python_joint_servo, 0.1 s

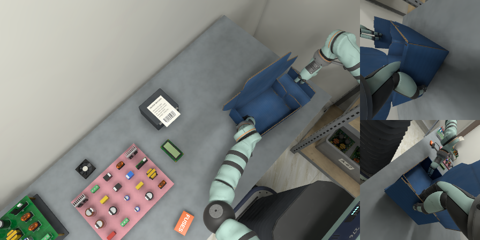R joints 24 51 3 92 120 -124 -26, 440 -392 121, 4 -18 -98, 15 97 -17, 0, tips 12 35 105, 19 45 106, 4 46 105. L joints 67 14 -76 73 61 -49 -9, 495 -116 22, 48 8 -88, 4 99 12, 6, tips 12 -33 102, 17 -51 104, 3 -52 104. Torso joints 292. Base. Camera 393 304 1096, 25 -23 -94, -69 -73 0
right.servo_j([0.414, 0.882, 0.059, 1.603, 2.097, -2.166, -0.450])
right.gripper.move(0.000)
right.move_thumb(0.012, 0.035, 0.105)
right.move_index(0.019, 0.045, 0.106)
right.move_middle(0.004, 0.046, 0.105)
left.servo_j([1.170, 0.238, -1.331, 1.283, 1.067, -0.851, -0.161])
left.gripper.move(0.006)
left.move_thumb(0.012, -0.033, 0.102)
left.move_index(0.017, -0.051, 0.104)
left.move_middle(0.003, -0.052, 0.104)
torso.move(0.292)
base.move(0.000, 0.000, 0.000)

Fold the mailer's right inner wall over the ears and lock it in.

right.servo_j([0.494, 0.906, -0.095, 1.707, 2.020, -2.169, -0.274])
right.move_thumb(0.015, 0.052, 0.097)
right.move_index(0.017, 0.033, 0.101)
right.move_middle(0.004, 0.041, 0.103)
left.servo_j([1.170, 0.229, -1.335, 1.269, 1.055, -0.860, -0.149])
left.gripper.move(0.000)
left.move_thumb(0.013, -0.040, 0.099)
left.move_index(0.017, -0.044, 0.102)
left.move_middle(0.003, -0.049, 0.103)
